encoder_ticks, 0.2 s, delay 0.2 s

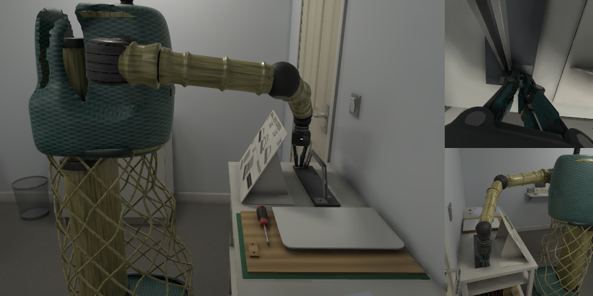R joints 85 -8 67 70 93 67 172, 703 310 29, 0 0 -100, -100 6 0, 10. Torso joints 773. Base. Camera 515 -1235 568, -10 95 -30, 99 11 1
3020,1958,2808,2846,3111,2816,4002,10,773,0,0,2048

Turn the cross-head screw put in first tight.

3019,1957,2808,2846,3111,2815,3983,25,773,0,0,2048
